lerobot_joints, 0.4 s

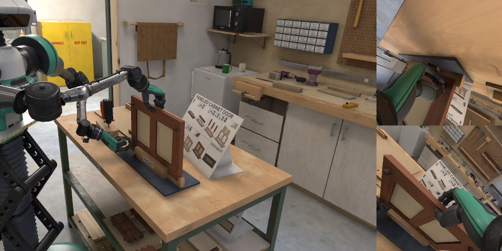R joints 81 4 -74 68 70 -55 5, 548 173 280, 8 11 -99, 54 83 14, 12, tips 21 45 119, 23 73 125, 3 70 124, -10 40 66, -21 39 60. L joints 17 60 -70 120 -35 -71 -19, 403 282 69, 72 69 -2, -51 56 65, 8, tips 14 -36 124, 24 -59 125, 6 -57 125, -10 -43 56, -22 -42 51. Torso joints 379. Base. Camera 829 -1026 700, -10 93 -37, 99 13 6
{"right_j1.pos": 81.0, "right_j2.pos": 4.0, "right_j3.pos": -74.0, "right_j4.pos": 67.8, "right_j5.pos": 70.4, "right_j6.pos": -55.3, "right_j7.pos": 5.0, "right_grip.pos": 12, "right_thumb_x.pos": 20.9, "right_thumb_y.pos": 44.5, "right_thumb_z.pos": 118.8, "right_index_x.pos": 22.6, "right_index_y.pos": 73.3, "right_index_z.pos": 125.0, "right_middle_x.pos": 2.6, "right_middle_y.pos": 69.5, "right_middle_z.pos": 124.0, "right_ring_x.pos": -10.0, "right_ring_y.pos": 40.3, "right_ring_z.pos": 66.3, "right_little_x.pos": -20.9, "right_little_y.pos": 39.1, "right_little_z.pos": 59.5, "left_j1.pos": 17.0, "left_j2.pos": 60.1, "left_j3.pos": -70.3, "left_j4.pos": 120.3, "left_j5.pos": -35.4, "left_j6.pos": -71.1, "left_j7.pos": -18.5, "left_grip.pos": 8, "left_thumb_x.pos": 14.3, "left_thumb_y.pos": -35.7, "left_thumb_z.pos": 124.1, "left_index_x.pos": 23.6, "left_index_y.pos": -59.3, "left_index_z.pos": 125.3, "left_middle_x.pos": 5.7, "left_middle_y.pos": -57.4, "left_middle_z.pos": 124.8, "left_ring_x.pos": -10.3, "left_ring_y.pos": -42.9, "left_ring_z.pos": 55.8, "left_little_x.pos": -22.1, "left_little_y.pos": -41.9, "left_little_z.pos": 51.1, "t1.pos": 378.8, "forward.pos": 0.0, "left.pos": 0.0, "turn_left.pos": 0.0}

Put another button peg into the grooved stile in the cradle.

{"right_j1.pos": 81.0, "right_j2.pos": 4.0, "right_j3.pos": -74.1, "right_j4.pos": 67.7, "right_j5.pos": 70.4, "right_j6.pos": -55.3, "right_j7.pos": 5.1, "right_grip.pos": 0, "right_thumb_x.pos": 22.0, "right_thumb_y.pos": 71.3, "right_thumb_z.pos": 101.7, "right_index_x.pos": 21.3, "right_index_y.pos": 50.5, "right_index_z.pos": 118.1, "right_middle_x.pos": 4.2, "right_middle_y.pos": 50.9, "right_middle_z.pos": 116.0, "right_ring_x.pos": -10.0, "right_ring_y.pos": 40.3, "right_ring_z.pos": 66.3, "right_little_x.pos": -21.4, "right_little_y.pos": 39.0, "right_little_z.pos": 58.9, "left_j1.pos": 17.3, "left_j2.pos": 60.3, "left_j3.pos": -70.1, "left_j4.pos": 120.0, "left_j5.pos": -35.0, "left_j6.pos": -70.5, "left_j7.pos": -18.5, "left_grip.pos": 0, "left_thumb_x.pos": 15.8, "left_thumb_y.pos": -44.2, "left_thumb_z.pos": 121.5, "left_index_x.pos": 22.6, "left_index_y.pos": -54.5, "left_index_z.pos": 123.3, "left_middle_x.pos": 5.7, "left_middle_y.pos": -55.0, "left_middle_z.pos": 123.7, "left_ring_x.pos": -10.6, "left_ring_y.pos": -42.3, "left_ring_z.pos": 56.2, "left_little_x.pos": -21.7, "left_little_y.pos": -41.9, "left_little_z.pos": 51.3, "t1.pos": 378.8, "forward.pos": -0.1, "left.pos": 0.1, "turn_left.pos": 0.0}
